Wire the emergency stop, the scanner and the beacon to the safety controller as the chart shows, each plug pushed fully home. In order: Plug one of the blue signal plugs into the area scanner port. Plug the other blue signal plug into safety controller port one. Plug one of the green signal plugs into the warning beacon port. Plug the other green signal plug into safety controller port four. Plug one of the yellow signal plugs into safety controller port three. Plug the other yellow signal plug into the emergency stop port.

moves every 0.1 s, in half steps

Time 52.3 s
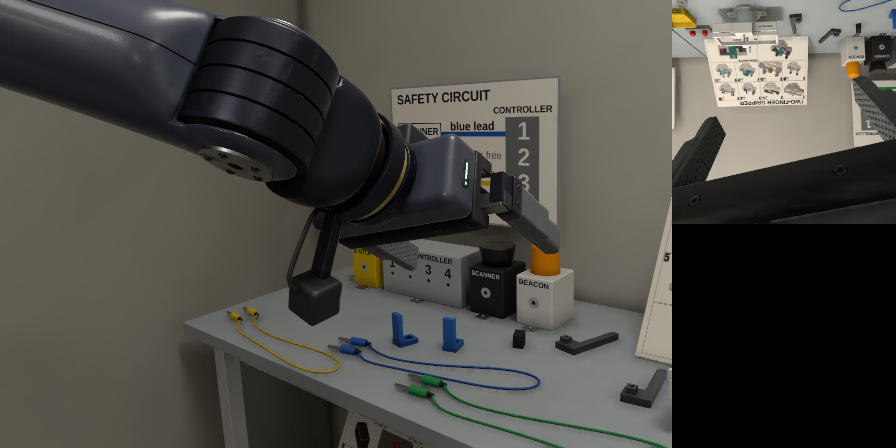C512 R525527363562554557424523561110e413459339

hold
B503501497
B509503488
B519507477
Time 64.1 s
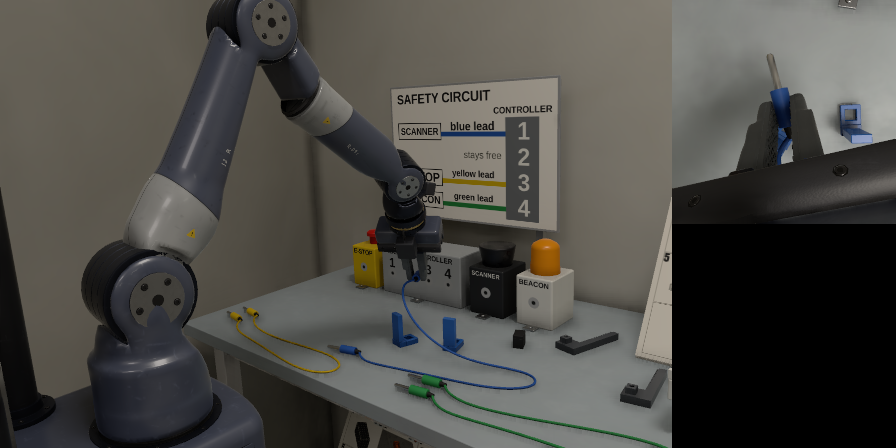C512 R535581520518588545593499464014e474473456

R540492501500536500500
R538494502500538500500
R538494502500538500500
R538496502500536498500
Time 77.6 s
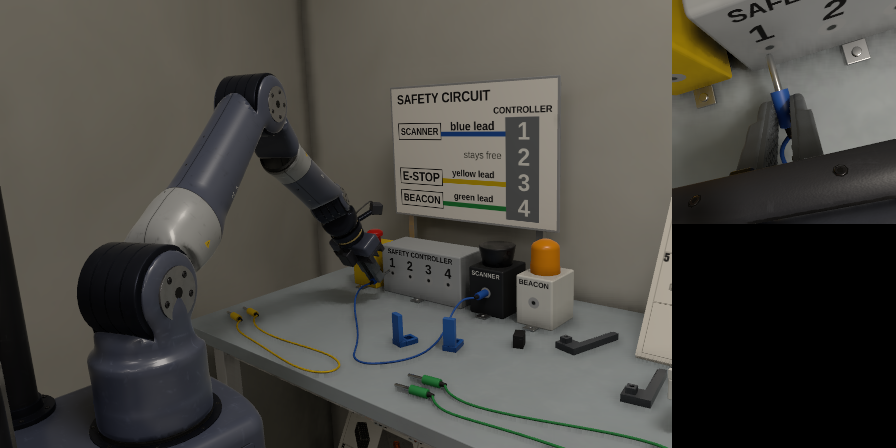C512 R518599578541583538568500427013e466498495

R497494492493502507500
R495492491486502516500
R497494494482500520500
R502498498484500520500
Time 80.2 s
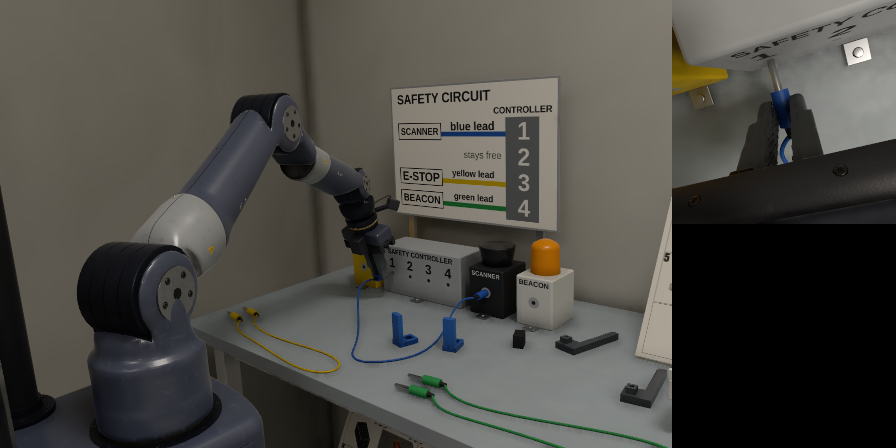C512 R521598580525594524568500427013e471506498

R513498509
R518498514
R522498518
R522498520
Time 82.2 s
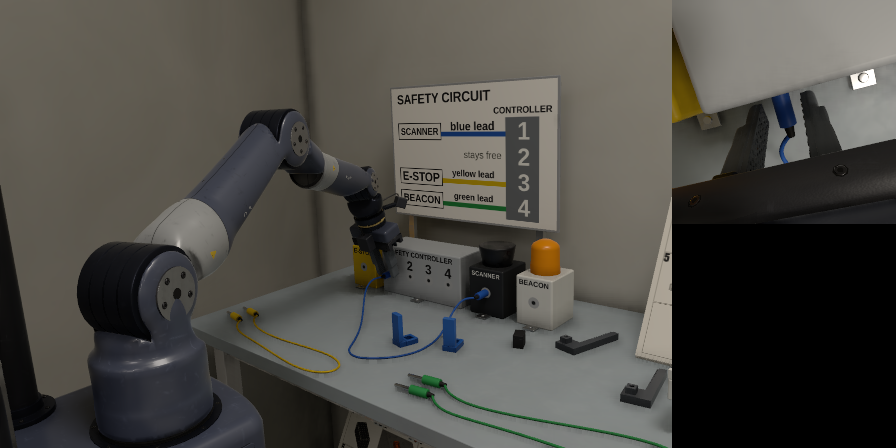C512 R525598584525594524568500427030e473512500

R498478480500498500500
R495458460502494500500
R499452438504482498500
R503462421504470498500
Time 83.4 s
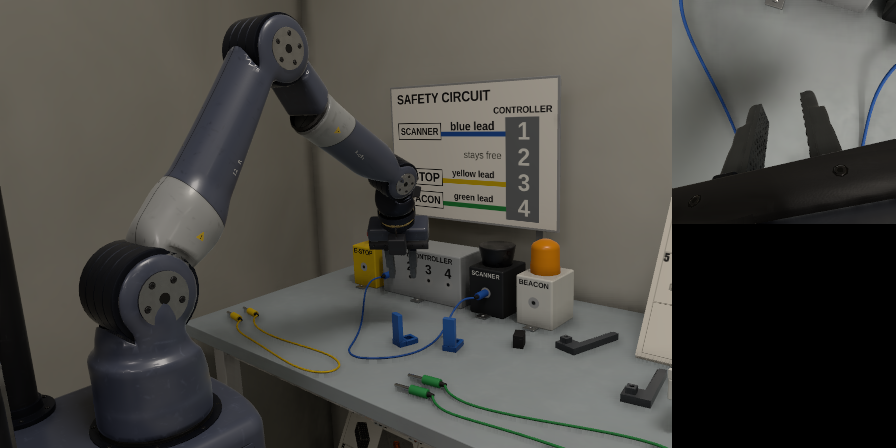C512 R529585536508590542598500481030e476480468

R512498410506464499500
R512500410506462499500
R511504408504462500500
R511504408504464500500
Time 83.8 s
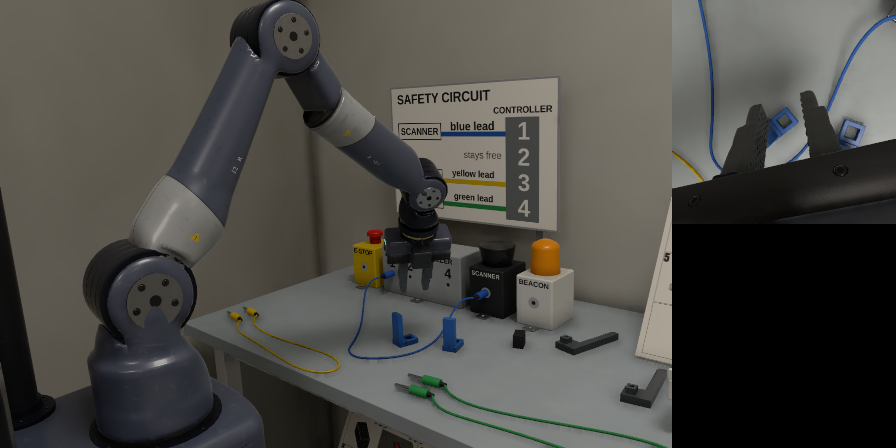C512 R532586517497589546600500508030e480477457

R510506410504464500500
R510508410504464502500
R510510410504464502500
R511512408504464502500
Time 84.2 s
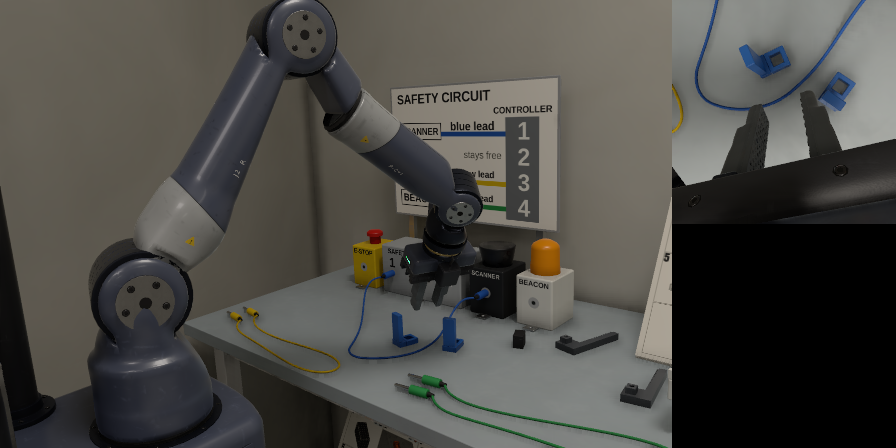C512 R534588500485587547595499531030e486478449

R509514408504464502500
R508518411504464502500
R508522411504464502500
R508524412502466504500
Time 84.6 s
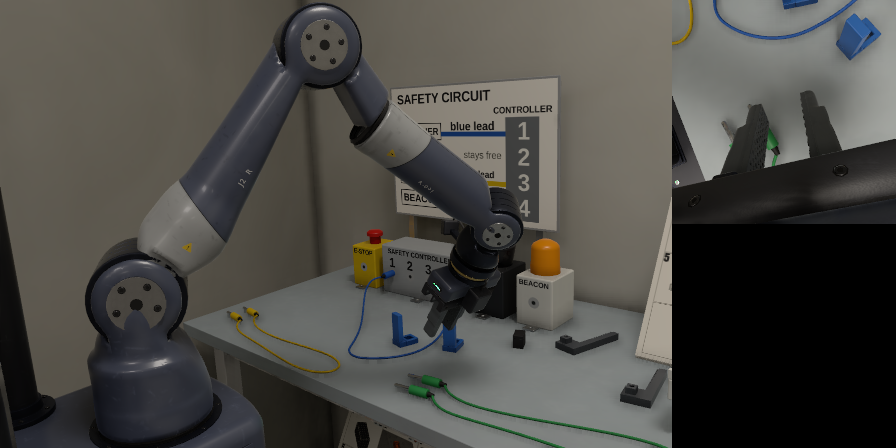C512 R536593477470585543581499558030e494482441

R505528423502470504500
R503528439502474502500
R501526456500484500500
R499520472500494500500
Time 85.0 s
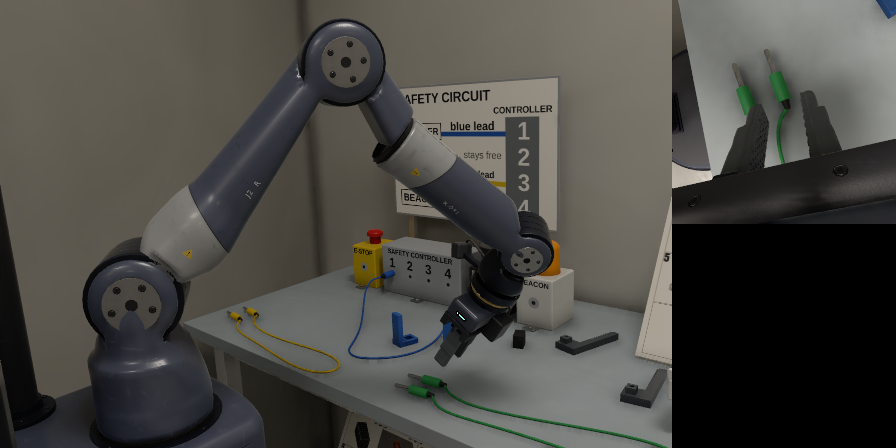C512 R537598466463584539572499570030e501487436

R498512486500498500500
hold
hold
hold
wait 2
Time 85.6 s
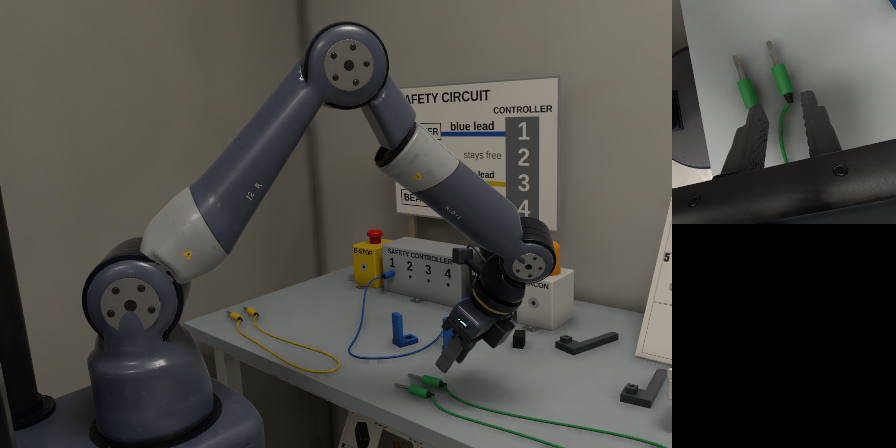C512 R537600465462584539571499571030e502488435

R496498502
hold
hold
hold
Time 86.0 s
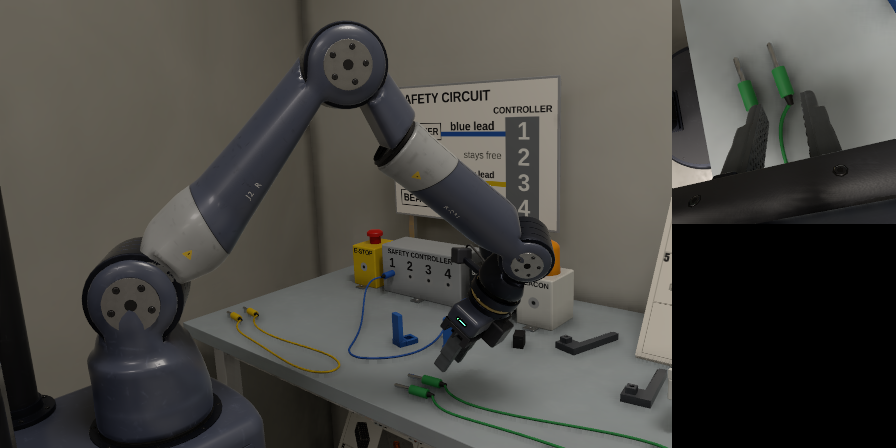C512 R537599465462584539571499571030e501488435

R485518512500490500500
R471534526498482500500
R471540528498484500500
R478536519
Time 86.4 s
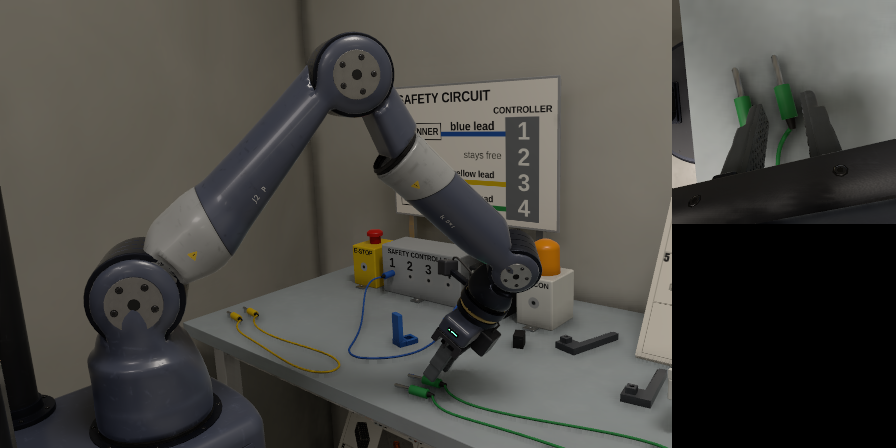C512 R532606470458584534564500577030e503491439

R487530510500498500500
R495520505
hold
R500502498
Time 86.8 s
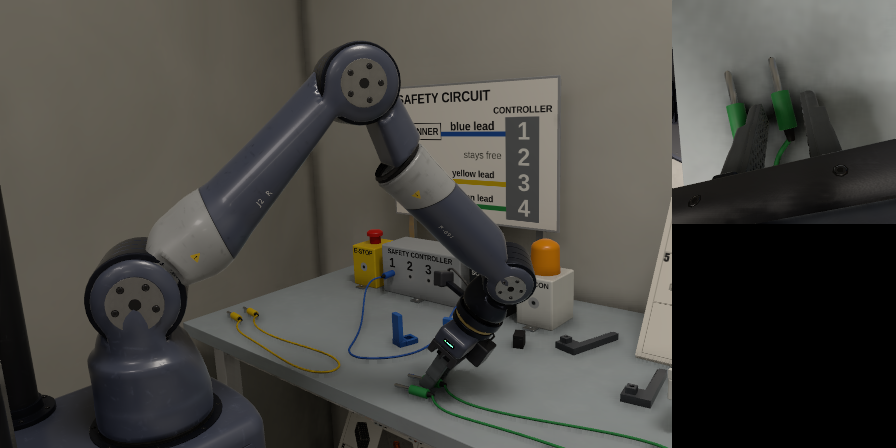C512 R531610471458584534563500577030e505493441

hold
hold
R498498500500500500470
hold
hold
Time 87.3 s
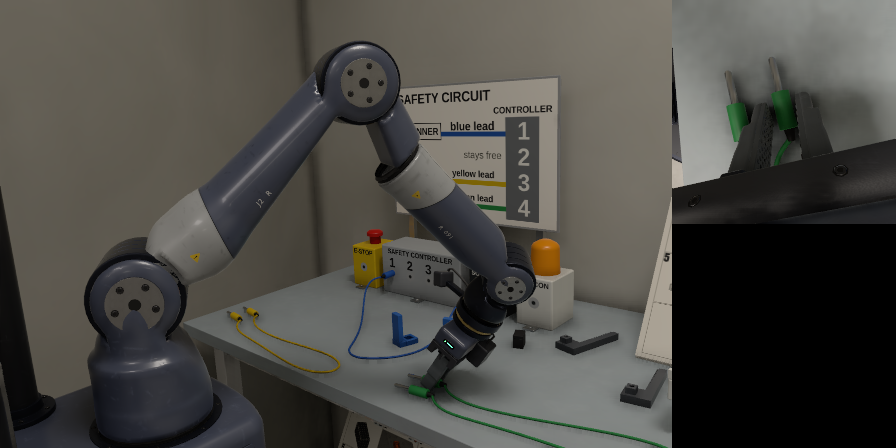C512 R531610471458584534563500577018e505493441

hold
hold
hold
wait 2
R502480502500506500500
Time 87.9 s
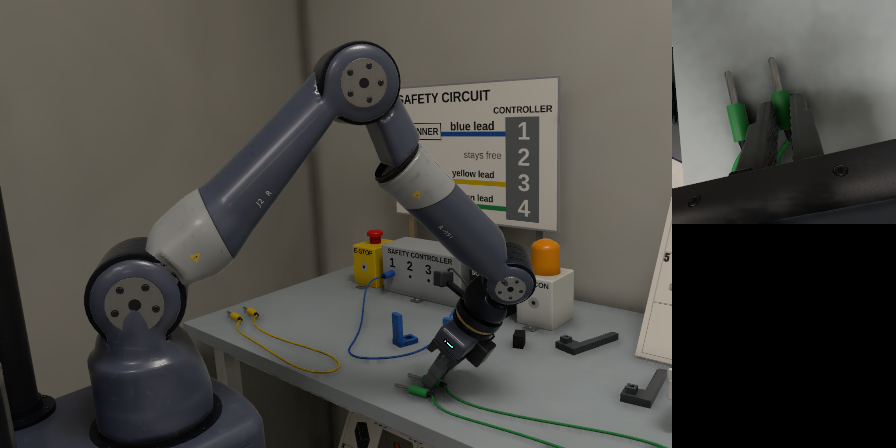C512 R531610471458584534564500577014e505493441

R507462507500516500500
R512452513500526498500
R516452516500534500500
R521452522500536500500
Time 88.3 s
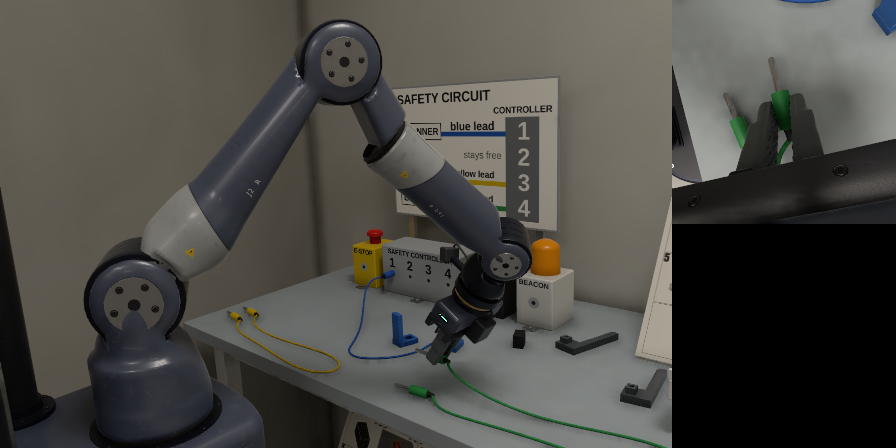C512 R534600474467584542578500562014e500487439

R525456525502536500500
R530460531502538500500
R532466533500538500500
R534470534500538500500
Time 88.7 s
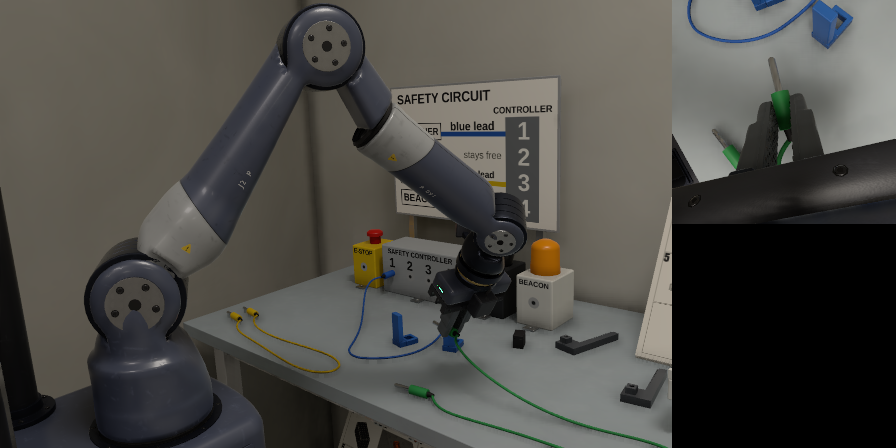C512 R541592481480584550593500538014e495482439

R536474534500538500500
R538478536500536500500
R540480536500536498500
R540484536500538498500
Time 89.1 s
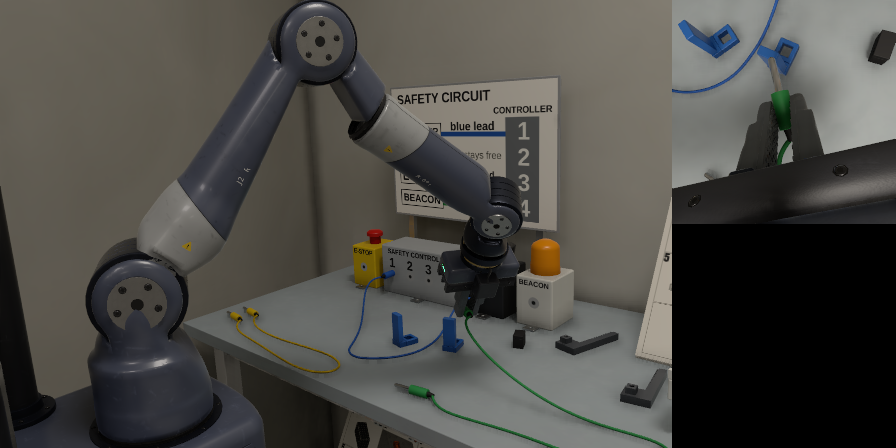C512 R550587488495584553599500511014e493481441

R541488538500538500500
R541492538502536500500
R541496538502538498500
R540500536500538498500
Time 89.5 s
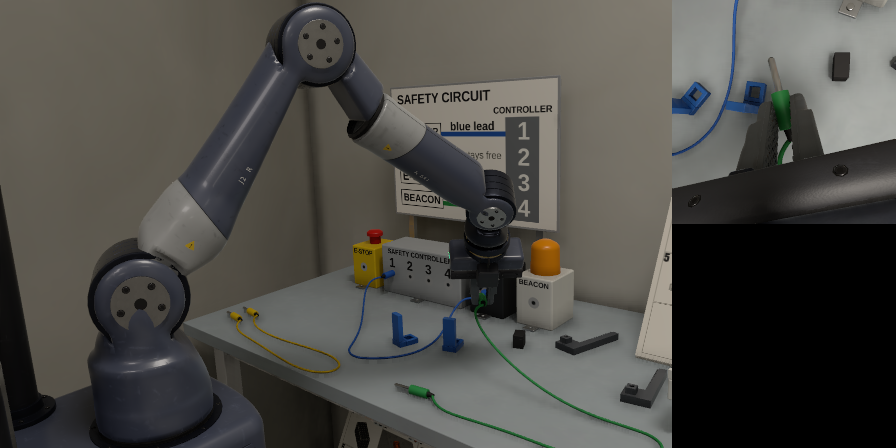C512 R559586497510584553598499483014e492481445

R540502536500538500500
R540506536500538500500
R540508536500536498500
R540512534500536498500
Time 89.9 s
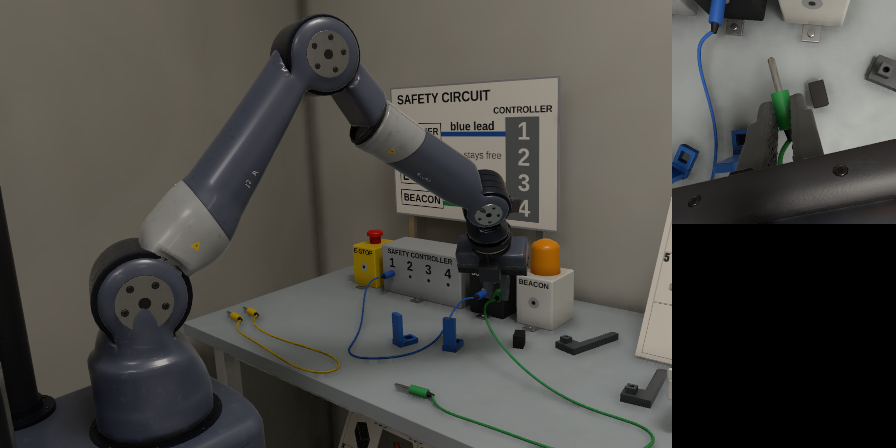C512 R568588504524584549590499457014e493484450

R538518532500538500500
R535522528500538500500
R533526526500536500500
R527526521500532498500
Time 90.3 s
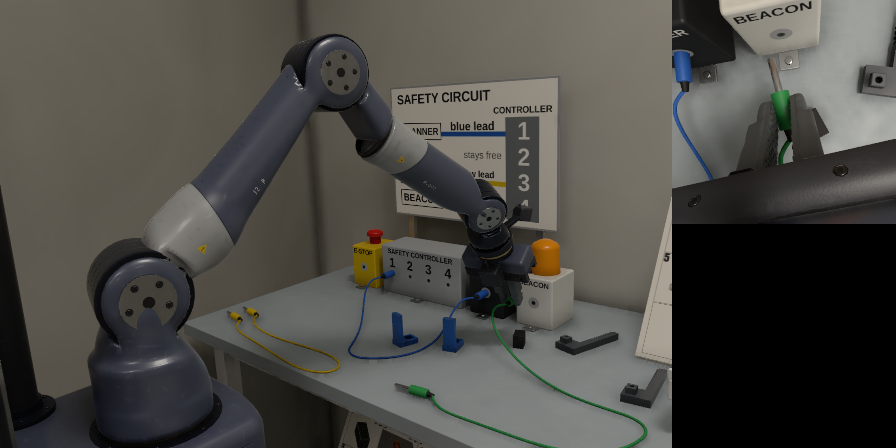C512 R576593511536584540575500434014e496489457

R522526516500528498500
R516526512500518500500
R509524509
R504512504
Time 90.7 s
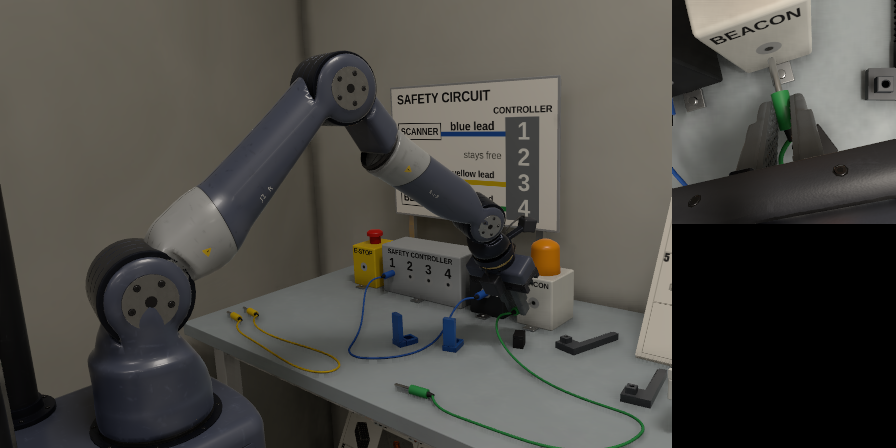C512 R579599514540584536568499426014e498494461

hold
hold
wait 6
R502498500500502500500
R504500502
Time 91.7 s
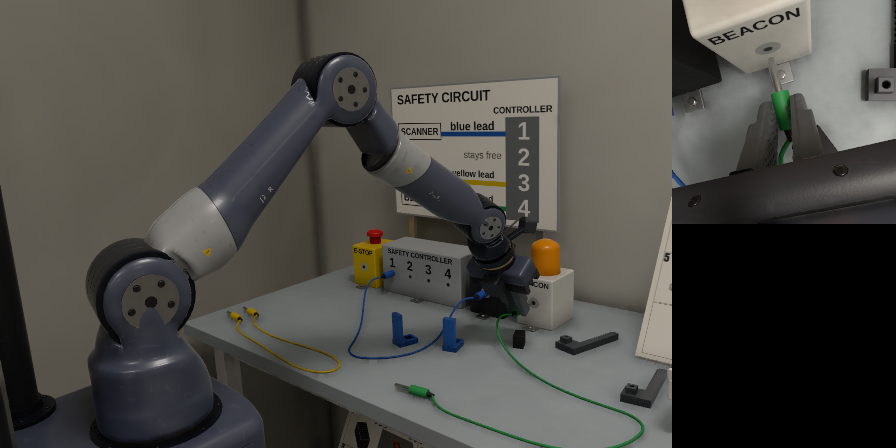C512 R580599514540584536567499426014e499495462

R507500507
R511498511
R516496514
R518498516
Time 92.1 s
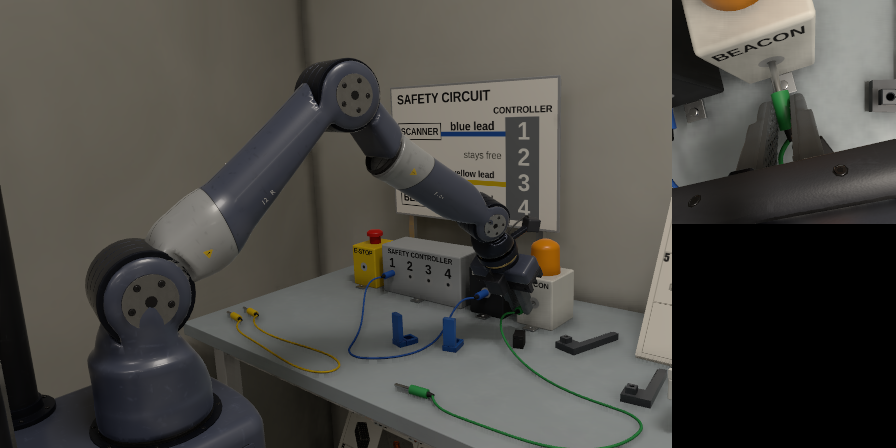C512 R582599516540585536567500426014e500497463

R520498518
R522498518
R522498520
R524500519
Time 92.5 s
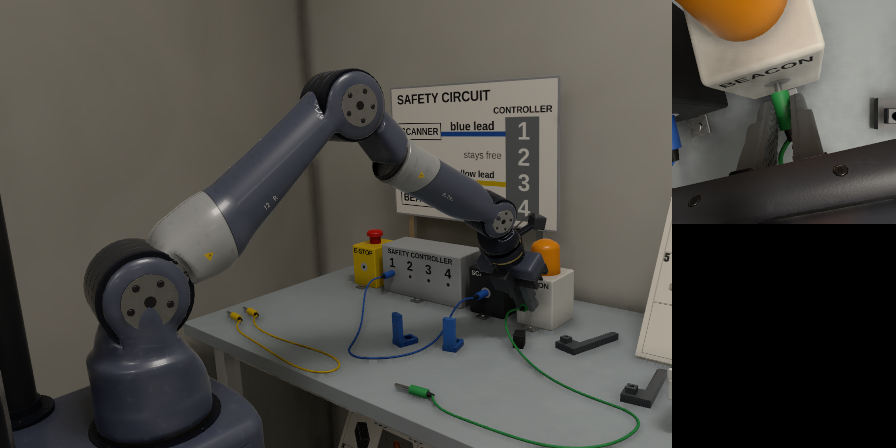C512 R585599519539585535567500426014e502501465

R518498516
hold
hold
R504498502
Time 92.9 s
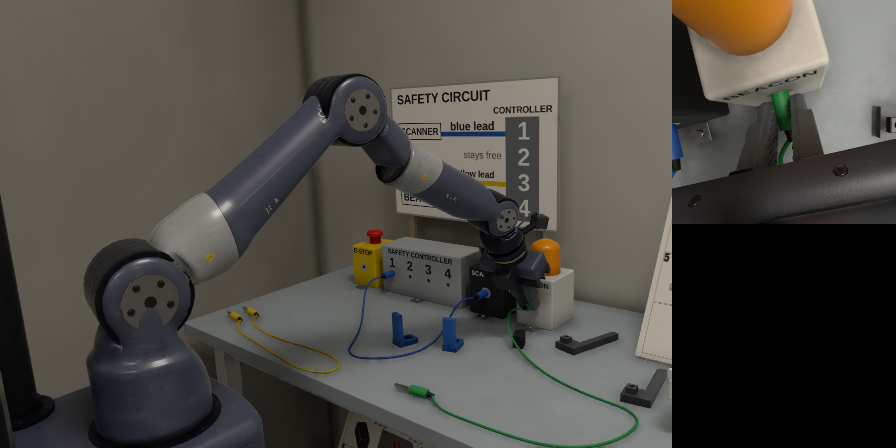C512 R586599520539585535567499426014e502502465

R500498496
R498498496
hold
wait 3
R497496494
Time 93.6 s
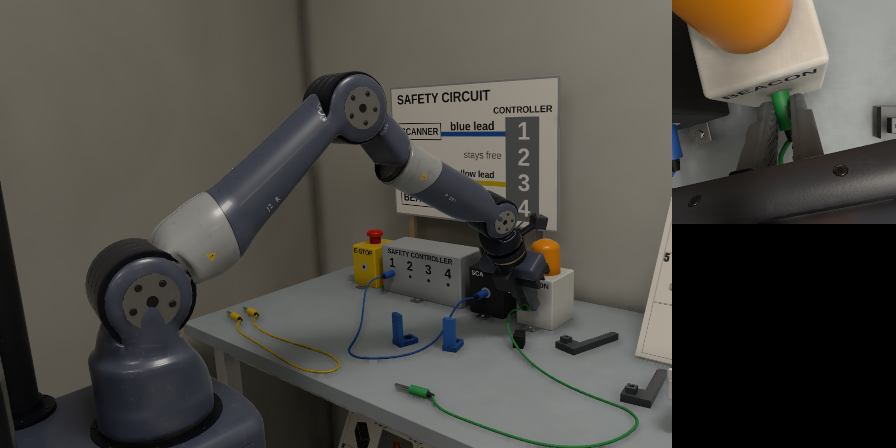C512 R586599520540584536567499426014e502501465

hold
hold
R497496494500502500517
hold
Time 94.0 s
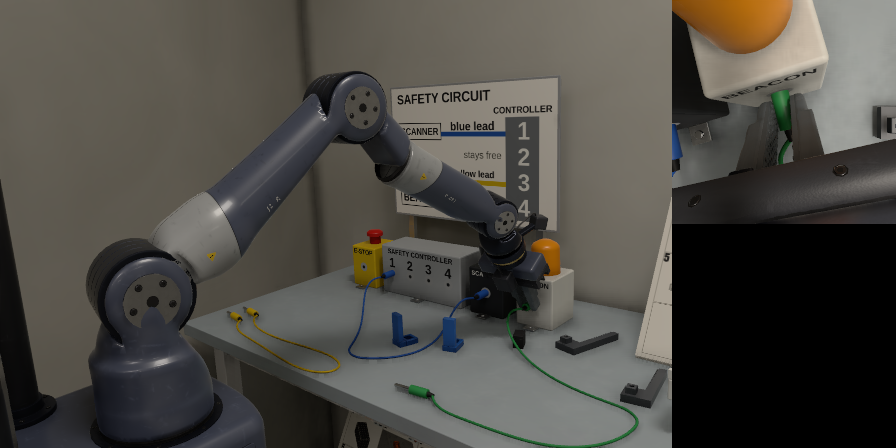C512 R586599520540584536567500426018e502501465

hold
hold
hold
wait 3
R500498500
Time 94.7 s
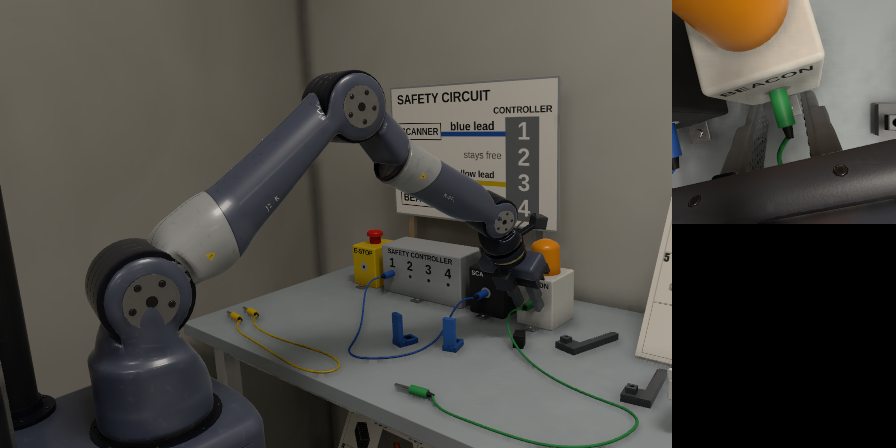C512 R586599519541584536567499425031e502500465

R500500502
hold
hold
hold
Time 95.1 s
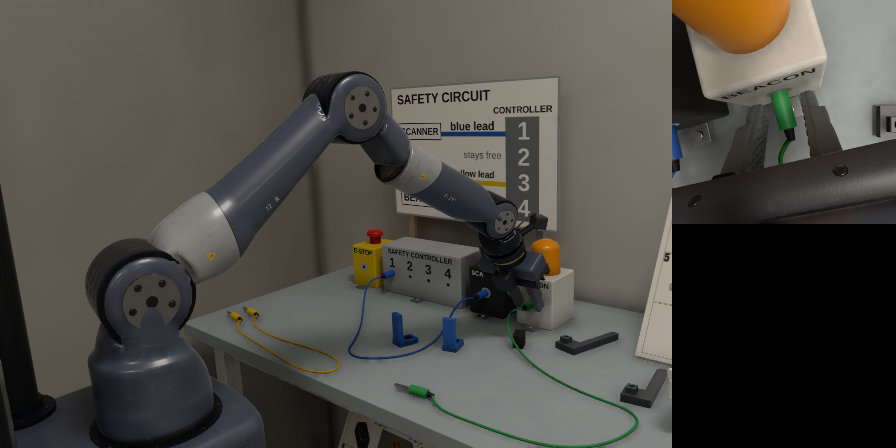C512 R586599520541584536567499425031e502501465

R491478489502494500500
R482460480502488500500
R472454469500478500500
R466464466500468500500
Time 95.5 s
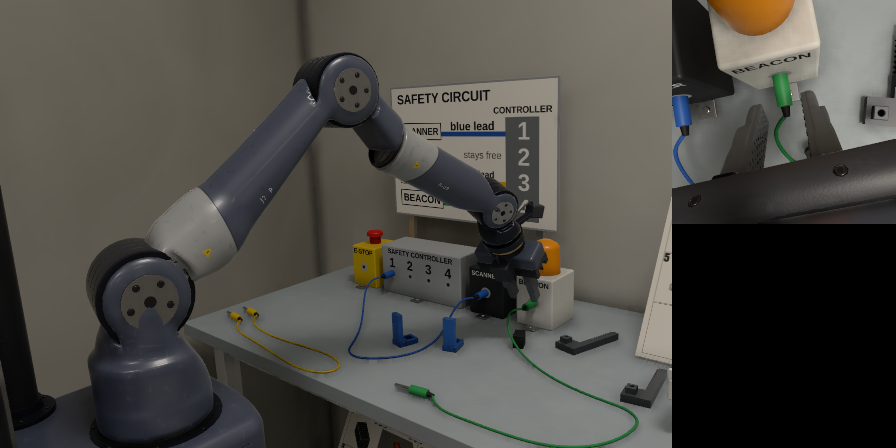C512 R582592515536584540575499434031e499495461

R463468460500464500500
R463474456500464500500
R460480452500464500500
R458484453500464500500
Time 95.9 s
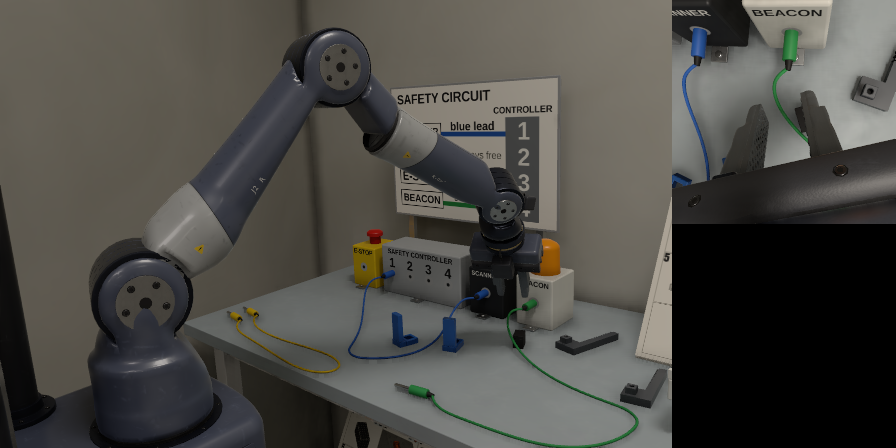C512 R575587507526584548589499454031e496488453

R458488453500464500500
R458492451500464500500
R458494449500464500500
R458494449500462500500
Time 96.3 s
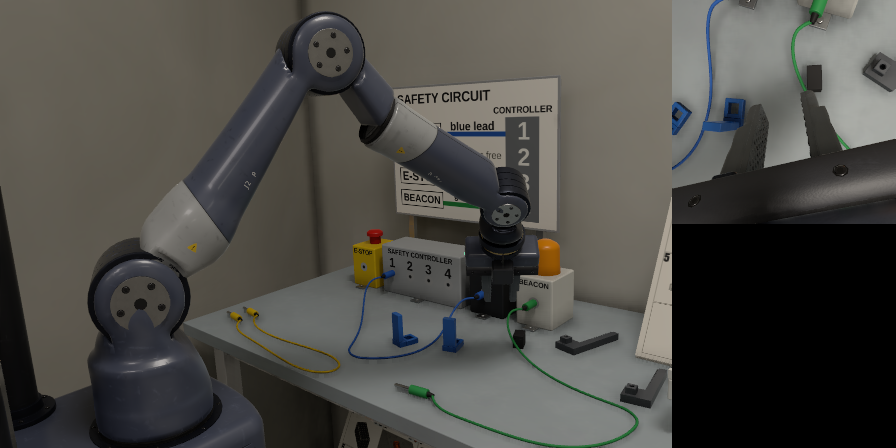C512 R565585495511584553598499482031e495484446

R458498449500462500500
R456502449498464500500
R456502451498464500500
R456504451500464502500
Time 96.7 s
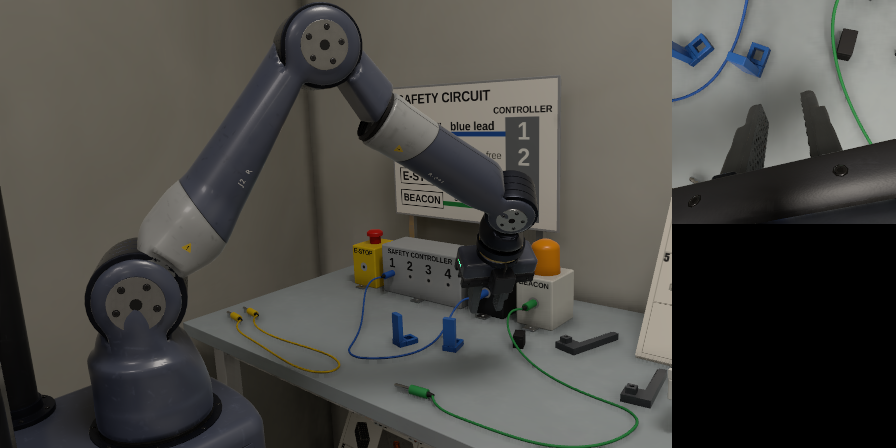C512 R556586486498585553600498507031e494482440

R458506449500464502500
R456508449500464500500
R458510451500464500500
R458514451500464500500
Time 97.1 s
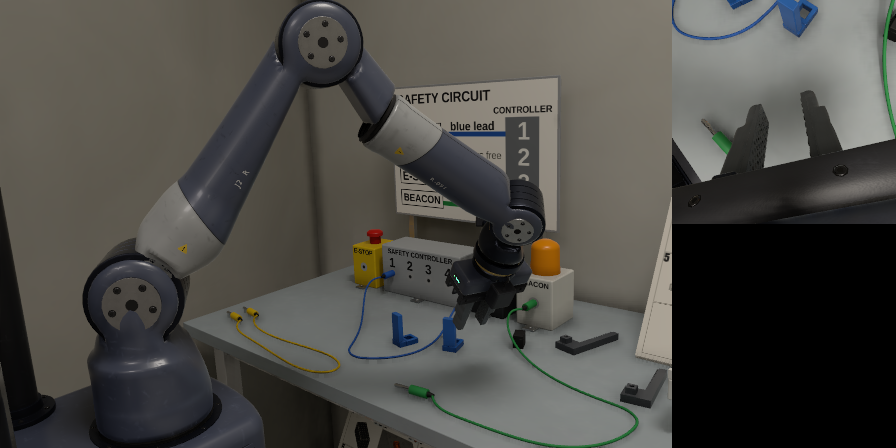C512 R546588473482584550593499536031e495482436

R456518449500464500500
R456518451498464500500
R458522454498464500500
R459526456500466500500
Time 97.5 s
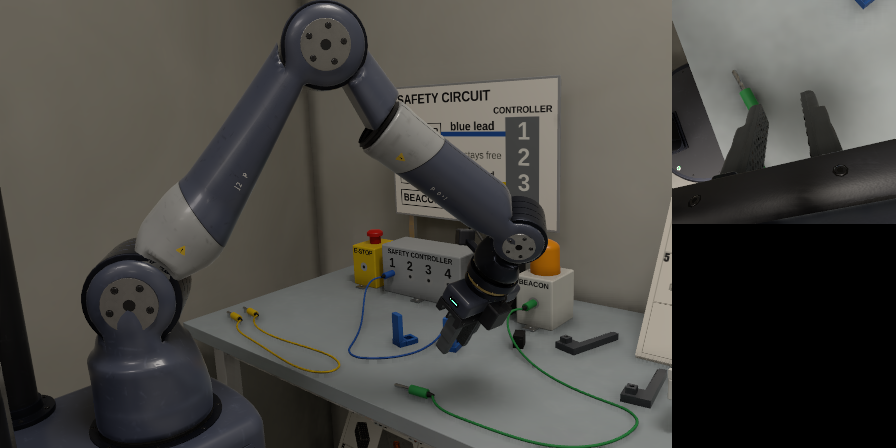C512 R537593463469585543580499560031e496482433

R463526462500468500500
R470524471500474500500
R478524480498484500500
R484522488498490500500
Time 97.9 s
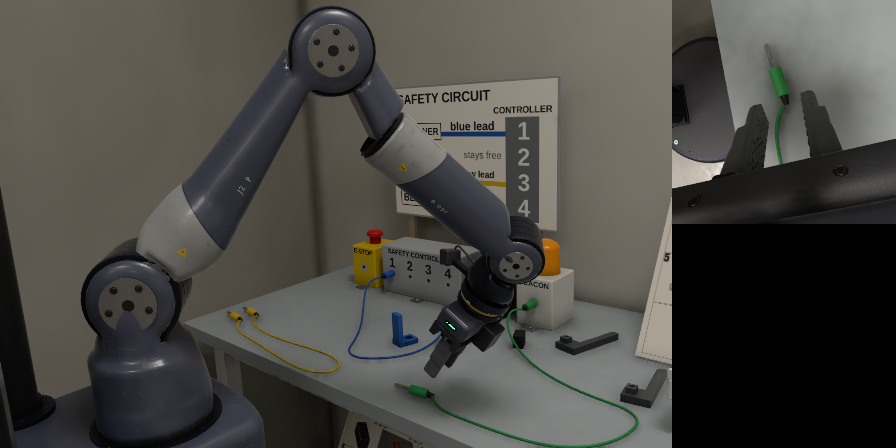C512 R531599457462585537569499572031e498484432

R491512495
hold
hold
hold
R485516512500494500500
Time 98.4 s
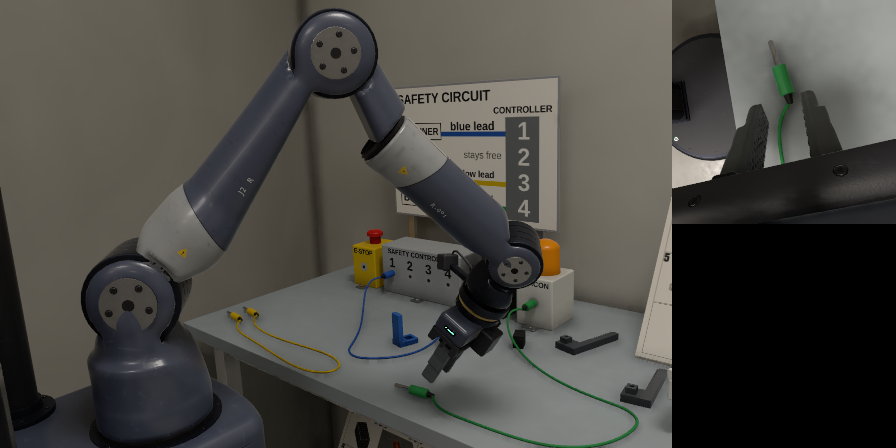C512 R531600457462585536568499573031e499485432

R471532526500490500500
R471538528500490502500
R480534518
R489528509
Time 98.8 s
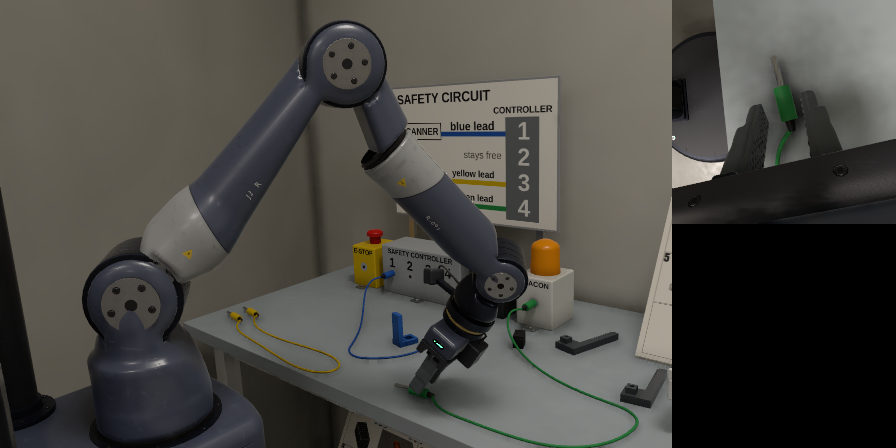C512 R526606462459584534564500577031e502488436

R492520503
R496510500
R498502500
hold
hold
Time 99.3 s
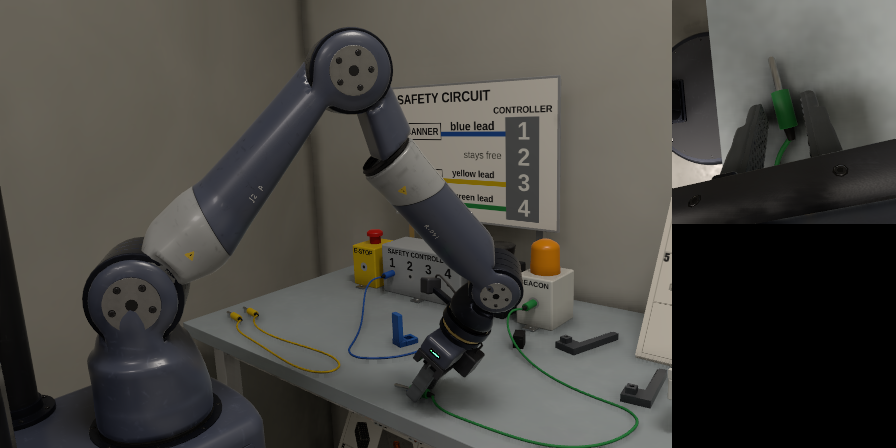C512 R525610463459584534564500577031e503490437

R500498500500500498470
hold
hold
R498500498
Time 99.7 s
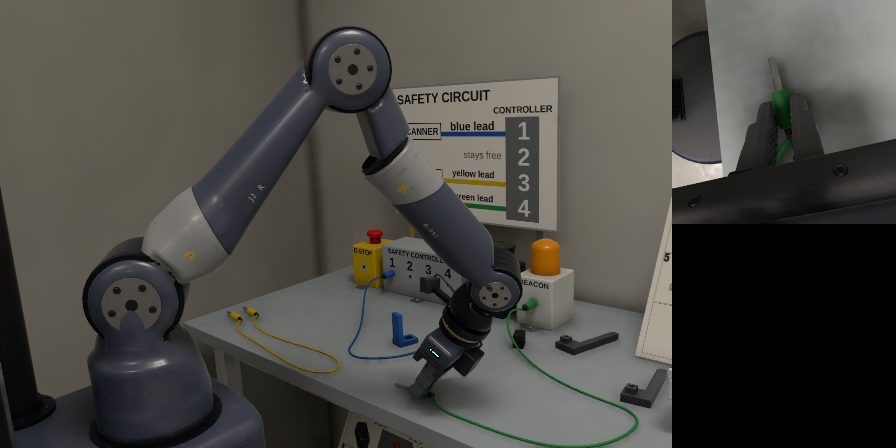C512 R525610463459585534564499577014e503489437

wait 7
R500502500
hold
hold
R501478508500506500500
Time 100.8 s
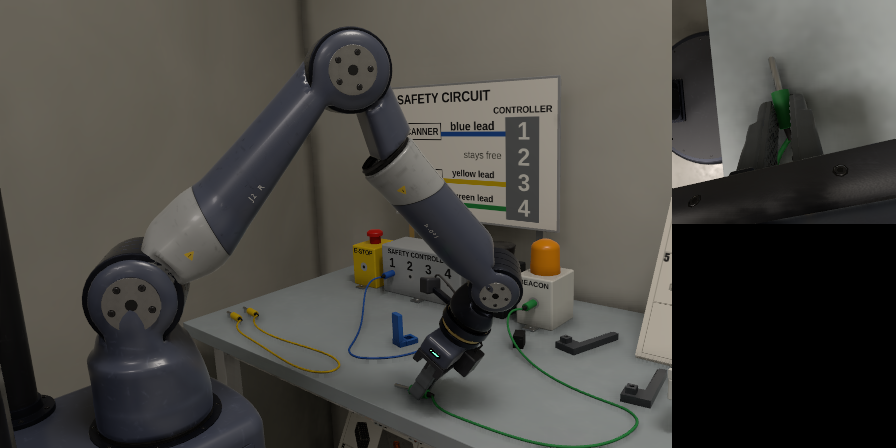C512 R525610463459585534564500577013e503490437

R502456520500514500500
R504444534500524500500
R505446544500532500500
R508450553500538500500
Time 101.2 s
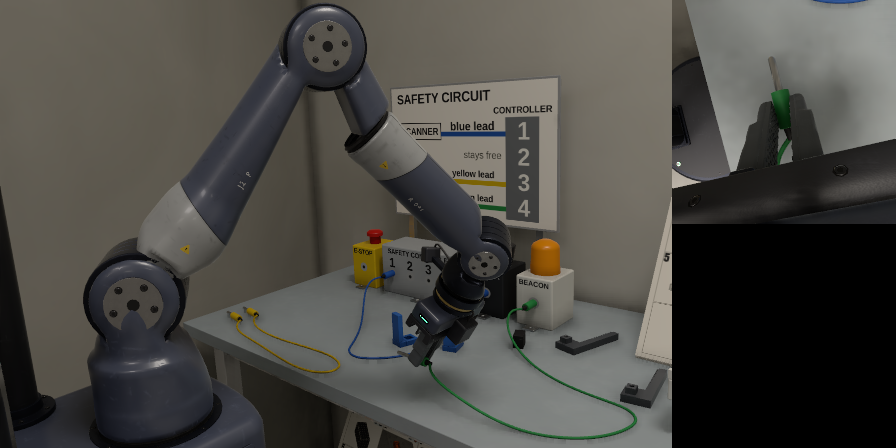C512 R526598471467585541578500563013e496483437

R509458559500538500500
R510464565502538500500
R510470567502538500500
R512472567502538500500
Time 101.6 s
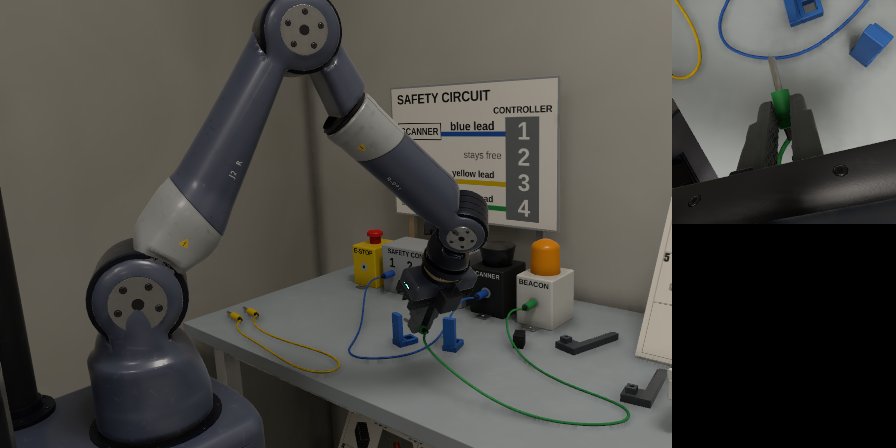C512 R529591485480585549593500538013e488477441

R512476569500538500500
R512482569500538500500
R512486569500538500500
R512488569502538500500
